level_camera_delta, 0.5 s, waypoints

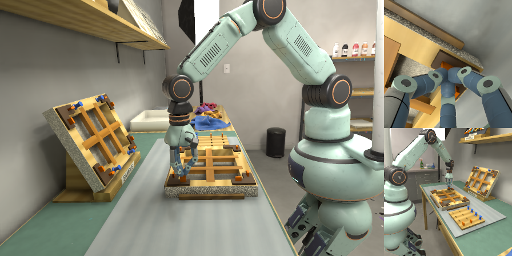R -42 305 643, 0 100 1, -100 0 5, 0, tips 0 -7 147, 6 4 147, -6 4 147. Base. Camera 398, -1 26 97, 100 4 0

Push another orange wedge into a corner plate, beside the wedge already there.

R501526501500500500500t500512495i486492491m515491491 B500500500
